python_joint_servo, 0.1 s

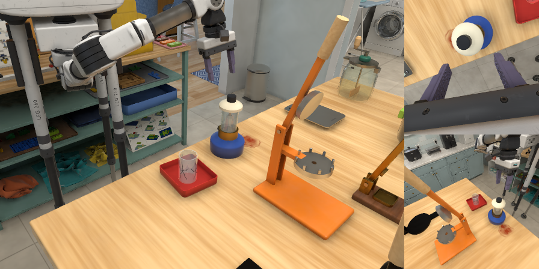R joints 2 116 -71 88 -72 99 90, 594 399 1189, 14 18 -97, 5 -98 -17, 70. Torso joints 628. Camera 1431 -127 1565, -74 41 -53, 46 89 4
arm.servo_j([0.035, 2.030, -1.234, 1.532, -1.257, 1.722, 1.578])
arm.gripper.move(0.070)
torso.move(0.628)

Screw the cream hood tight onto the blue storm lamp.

arm.servo_j([0.091, 1.997, -1.150, 1.646, -1.319, 1.709, 1.638])
torso.move(0.627)
